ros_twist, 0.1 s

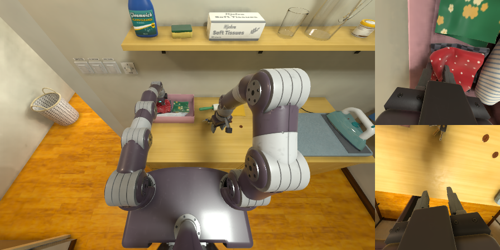R 384 -172 1057, 0 0 -100, 34 -94 0, 46. L 713 195 931, 31 0 -95, -95 0 -31, 30. Base. Head 0 57. Camera 14 0 1678, 54 0 -84, 0 -100 0

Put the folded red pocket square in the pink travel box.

right_twist: {linear: {x: 0.000, y: 0.000, z: 0.000}, angular: {x: 0.00, y: 0.00, z: 0.00}}
right_gripper: {position: 0.046}
left_twist: {linear: {x: -0.008, y: 0.000, z: 0.043}, angular: {x: 0.00, y: 0.00, z: 0.00}}
left_gripper: {position: 0.030}
cmd_vel: {linear: {x: 0.000, y: 0.000}, angular: {z: 0.00}}
head: {pan: 0.00, tilt: 0.00}
